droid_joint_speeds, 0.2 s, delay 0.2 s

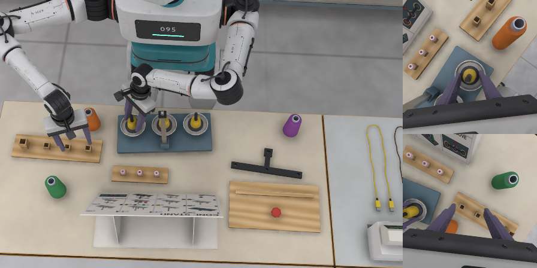R joints 106 65 -112 114 -89 76 -152, 432 -303 128, 8 3 -100, 33 -94 0, 80. L joints 97 -7 -110 109 -107 63 -104, 311 -124 67, 20 -19 -96, -70 -71 0, 52. Torso joints 355. Base. Camera 1084 93 1677, -42 2 -91, -4 100 4

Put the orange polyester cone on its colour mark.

[0.08, 0.28, 0.07, 0.61, 0.01, 0.24, 0.26, 0.37, 0.24, 0.05, 0.35, 0.01, 0.46, 0.29, 0.03, 0.60, 0.000, 0.000, 0.000, 0.00]
